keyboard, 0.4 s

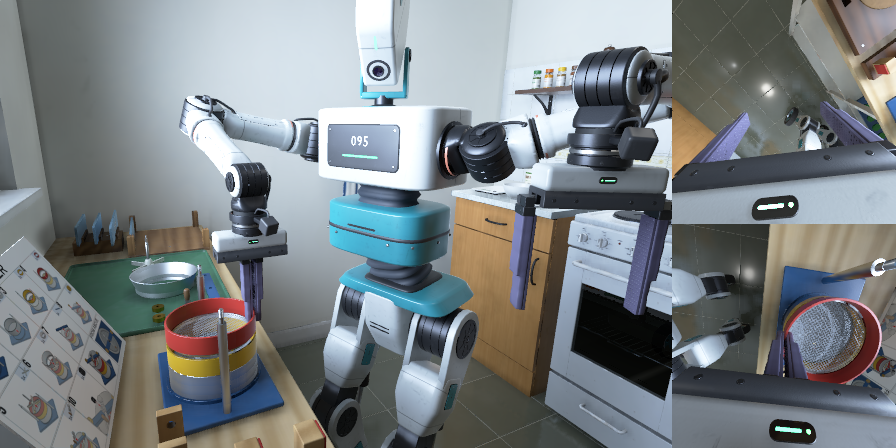R -157 358 718, -1 100 1, -90 0 -44, 3. L 300 210 466, 0 100 0, -100 0 8, 128. Base. Camera 484, 0 24 97, 100 -1 0

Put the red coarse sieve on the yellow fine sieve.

R> f9 x3
